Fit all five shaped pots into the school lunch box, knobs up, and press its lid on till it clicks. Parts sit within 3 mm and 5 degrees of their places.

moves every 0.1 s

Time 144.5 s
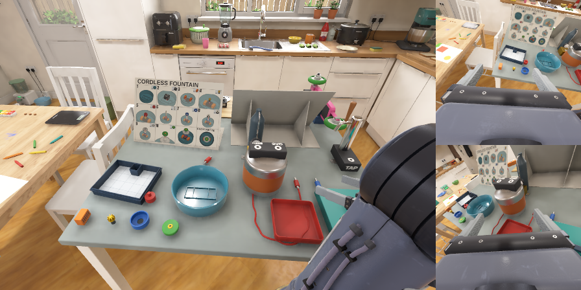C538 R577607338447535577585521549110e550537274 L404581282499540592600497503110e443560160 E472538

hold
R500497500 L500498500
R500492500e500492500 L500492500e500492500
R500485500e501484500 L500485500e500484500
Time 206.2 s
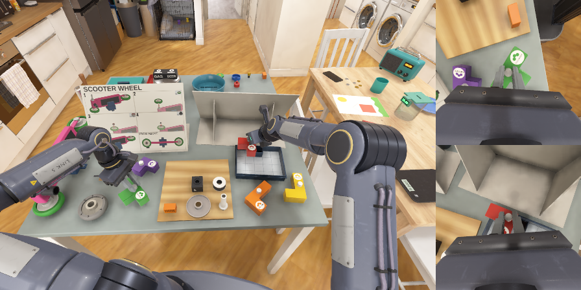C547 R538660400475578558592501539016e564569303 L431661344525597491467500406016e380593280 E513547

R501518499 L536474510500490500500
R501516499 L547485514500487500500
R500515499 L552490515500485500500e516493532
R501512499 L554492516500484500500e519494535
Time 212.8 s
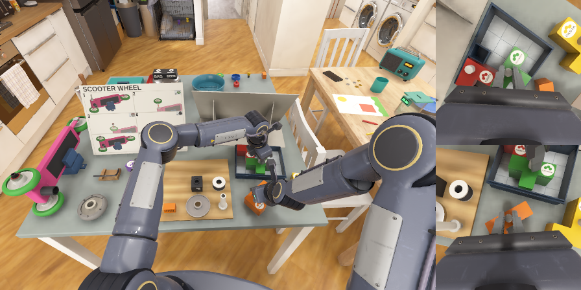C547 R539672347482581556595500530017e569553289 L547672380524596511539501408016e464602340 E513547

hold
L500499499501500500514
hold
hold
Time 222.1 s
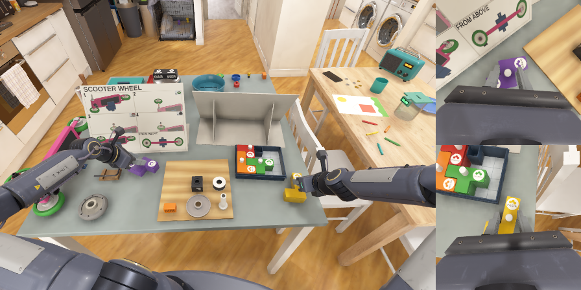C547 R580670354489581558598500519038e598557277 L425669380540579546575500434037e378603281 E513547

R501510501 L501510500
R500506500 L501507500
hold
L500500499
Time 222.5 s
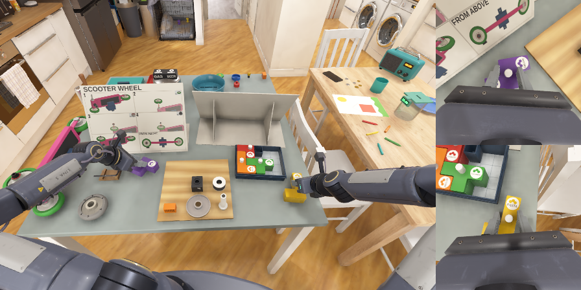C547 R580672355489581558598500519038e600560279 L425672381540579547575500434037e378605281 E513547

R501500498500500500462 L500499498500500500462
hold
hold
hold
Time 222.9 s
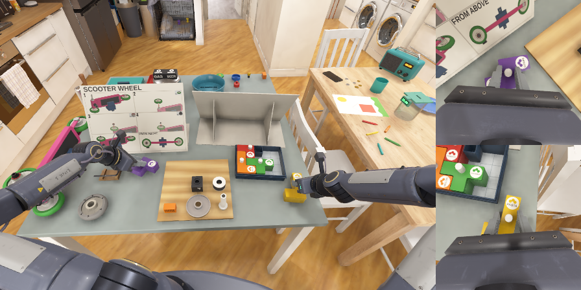C547 R580672355489581558598500519032e600560279 L425672380540579546575500434020e378605281 E513547

hold
hold
hold
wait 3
R501492499 L501491499
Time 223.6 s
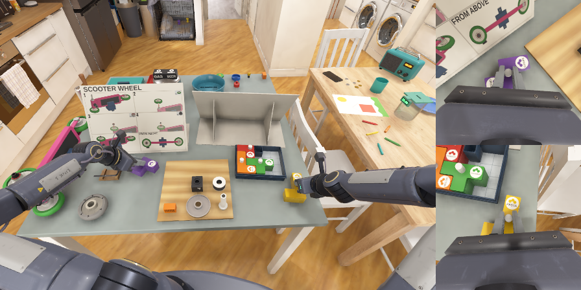C547 R580672355489581558598500519016e600560279 L425672380540579546575500434016e378605281 E513547

R501484499 L501481499
R500473499 L501468499
R499467500 L503461499
R495465508 L518466501500498500500
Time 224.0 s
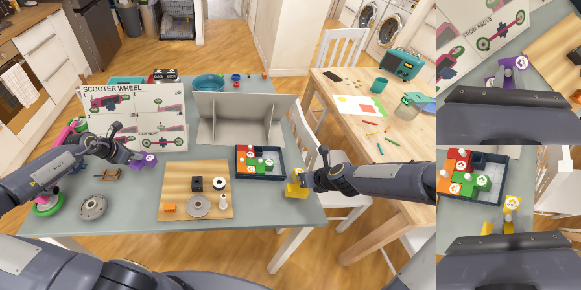C547 R580662355489581558598500519016e594552274 L425660380540579546576500434016e378598280 E513547

R489469518500499500500 L534476502500496500500
R483481529 L545485504500495500500e514475519
R478492536500499500500e474505524 L552491504501494500500
R479500534 L553494504501494500500
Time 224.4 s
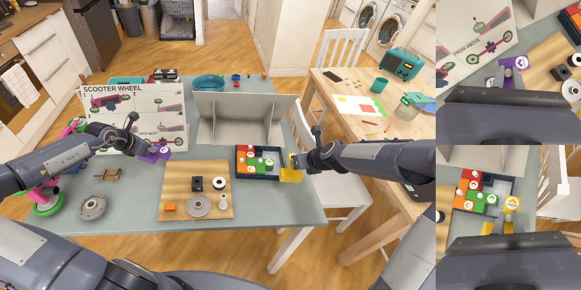C547 R572653367488581557598500521016e582549279 L444653382536579549580501440016e385586288 E513547

R483502528501499500500 L554494504500494500500
R487501520 L554494503500494500500
R492501513 L555494503500494499500
R496500505 L554493503500493499500e535486532
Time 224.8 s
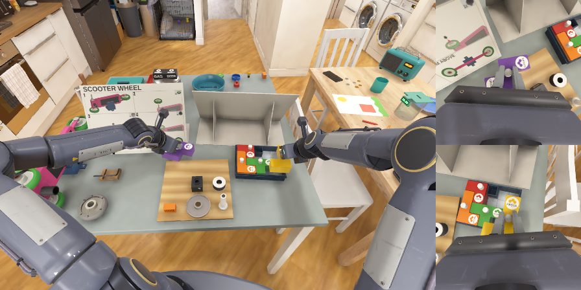C547 R566654377488581558598500522016e575552286 L467651384532579553585501448016e399574301 E513547

L553494503500493500500e534493532
L553494504500493500500e534498533
R501498499 L553494504500493500500e535503533
L552495503500494500500
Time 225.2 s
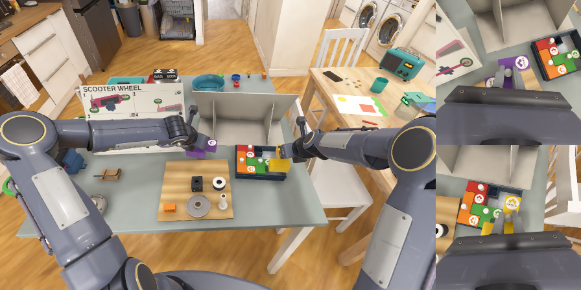C547 R566655377488581558598500522016e575553286 L490649386526579555590501457016e414572315 E513547

L553495503500494499500
L548494503500494499500
L540495502500495500500
L530496501500497500500
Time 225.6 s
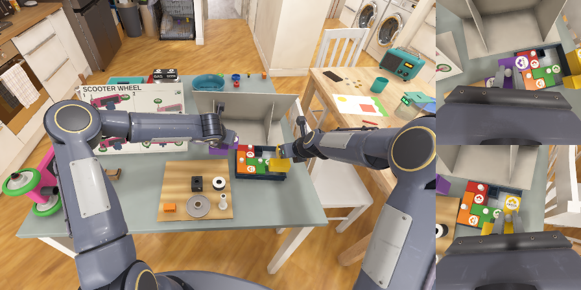C547 R566654377488581558598500522016e575552286 L511648388521579557594500465016e431574325 E513547

L519497501501498500500
L509498500
hold
hold
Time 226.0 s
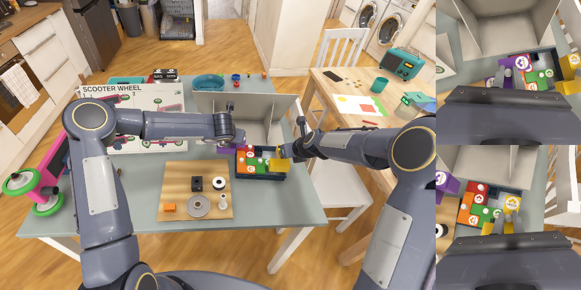C547 R566654377487581558598500522016e575552286 L517647388520579558594501466016e436575327 E513547

hold
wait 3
L499499499
hold
hold
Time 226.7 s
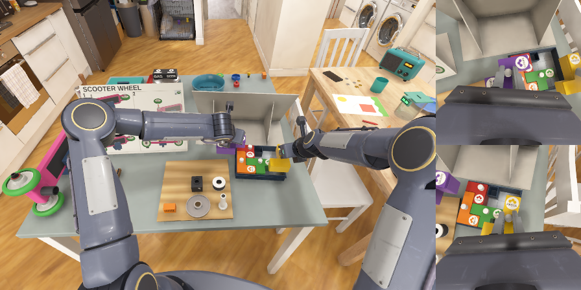C547 R566654377487581558598500522016e575552286 L516647388520579558594501466016e435575327 E513547

hold
R498503504
R497508508500499500500
R497514507
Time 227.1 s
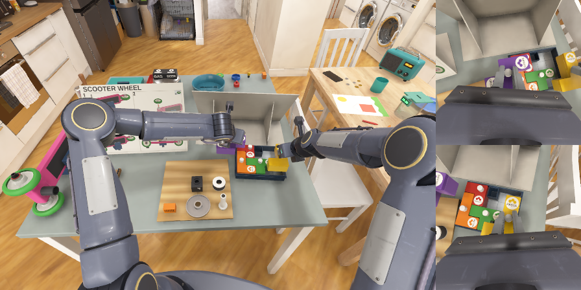C547 R565657379487581558597500522016e575554288 L516647388520579558594501466016e436575327 E513547

R498517504
R499519501
R500518499
R500517498
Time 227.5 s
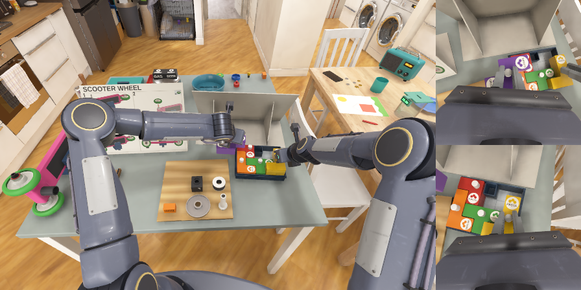C547 R565666380487581558597500522016e577560293 L516647388520579558594501466016e435575327 E513547

R500515498
R500512498
R500508499
R500504499
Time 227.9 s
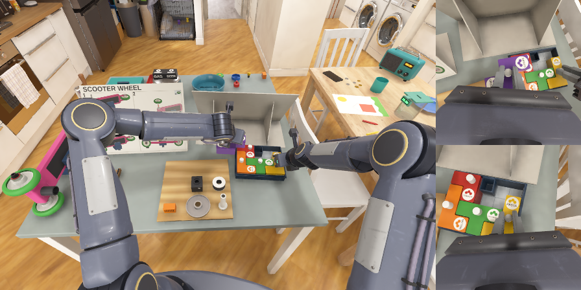C547 R565671380487581558597500522016e578563296 L516647388520579558594501466016e435575327 E513547

hold
R500499499
hold
R500499499500500500514
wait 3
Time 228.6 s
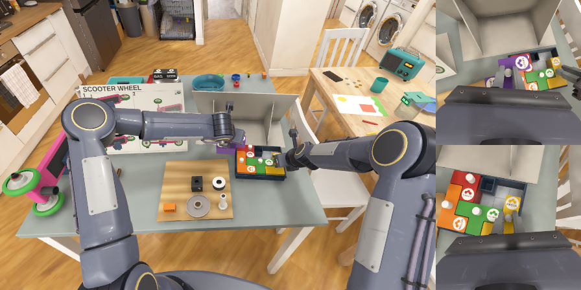C547 R565671380487581558597500523025e579564296 L516647388520579558594501466016e435575327 E513547

hold
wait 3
R500498499
R500492497
R501483495 L502499499
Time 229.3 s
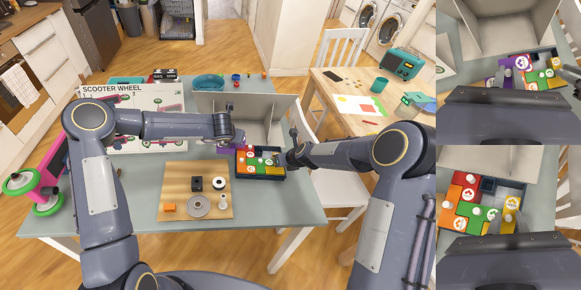C547 R565670380487581558597500522030e578563295 L516647388520579558594501466016e435575327 E513547

R503473492 L509499499
R507466489500501500500 L518500500
R514462484500502500500 L531501502e526512513
R522460480501503500500 L542503503e536516516
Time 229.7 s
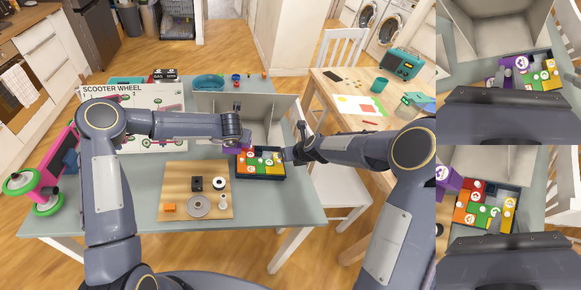C547 R568656375488581558598500521030e577553286 L524648389520579558594501466016e442577330 E513547

R527462477501503500500 L550506503e544518515
R529464476501503500500 L553508503
R530466476501504500500 L548509503
R530466475501504500500 L541509503
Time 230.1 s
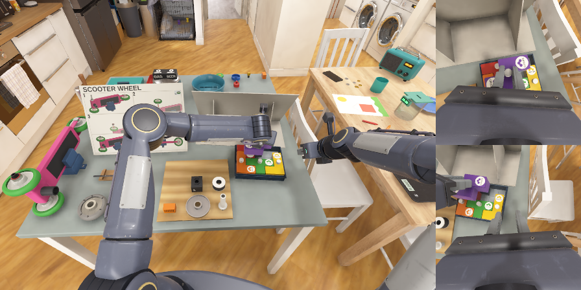C547 R581640365491579560599499515030e580543269 L546652391520579558594501466016e462585335 E513547

R528466474501504500500e509488463 L530507502
R529466475501504500500e508490463 L519505501
R530466475501504500500 L508502500
R530466474501504500500 L502500499
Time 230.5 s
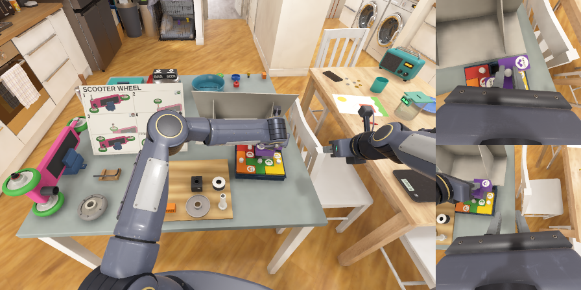C547 R594625354495578562600499509030e583538252 L556655392520579558594501466016e471589336 E513547

R529467474501504500500
R528467476501504500500
R526470479501503500500
R521476482501503500500
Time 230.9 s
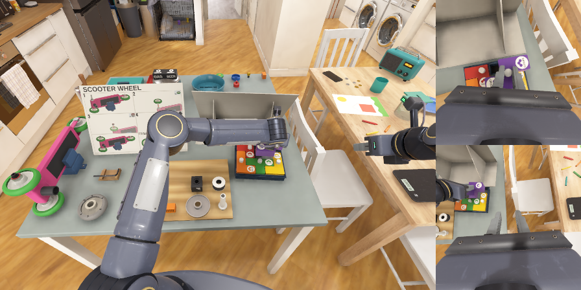C547 R607611344498577564600500504030e583536238 L556655392520579558594501466016e471589336 E513547

R516482486
R509487490500501500500
R504493495500501500500
hold
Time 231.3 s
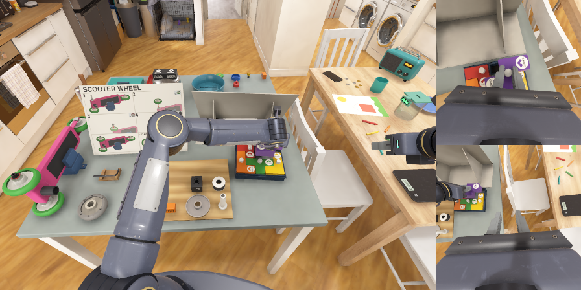C547 R612605339499577564600500501030e583536232 L556655392520579558594501466016e471589336 E513547

hold
hold
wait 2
R497499499 L498498499
hold
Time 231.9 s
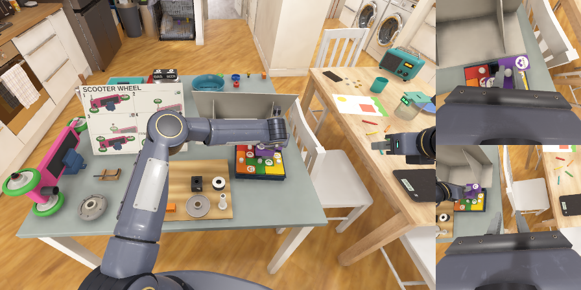C547 R612605339499577564600500501030e583536232 L556654392520579558594501466016e471589336 E513547

R497499499
hold
hold
L500504504499499500500
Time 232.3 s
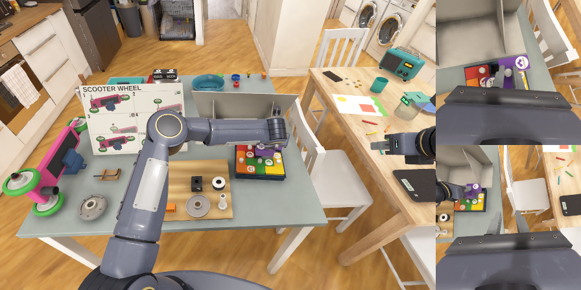C547 R611605340499577564600500501030e583536232 L556655392520579558594501466016e471589336 E513547

L501509508
L501513507
L500516504
L499518501
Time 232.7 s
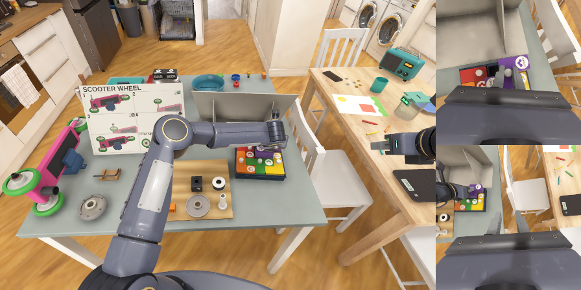C547 R611606339499577564600500501030e583536232 L557661395520579557594500467016e473593337 E513547

L499518500500500499500
L499518500
L499515499
L499511498
